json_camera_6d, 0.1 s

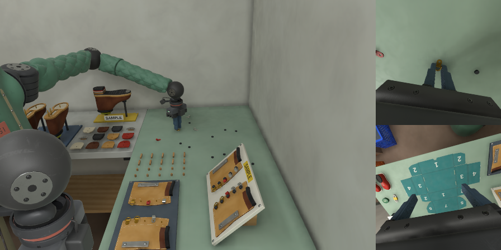R -166 236 413, 4 90 43, 1 -43 90, 110. L -55 8 1587, 4 90 43, 66 -35 66, 14. Base. Camera 707, -4 -90 -43
{"right": {"position": [-0.166, 0.236, 0.413], "rotation": [-0.999, 0.033, 0.028, 0.011, -0.430, 0.903], "gripper": 0.110}, "left": {"position": [-0.055, 0.008, 1.587], "rotation": [-0.746, -0.261, 0.612, 0.664, -0.347, 0.662], "gripper": 0.014}, "base": [0.000, 0.000, 0.000]}

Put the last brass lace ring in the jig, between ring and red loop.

{"right": {"position": [-0.166, 0.236, 0.413], "rotation": [-0.999, 0.034, 0.028, 0.011, -0.430, 0.903], "gripper": 0.110}, "left": {"position": [-0.055, 0.014, 1.589], "rotation": [-0.747, -0.260, 0.612, 0.664, -0.347, 0.662], "gripper": 0.014}, "base": [0.000, 0.000, 0.000]}
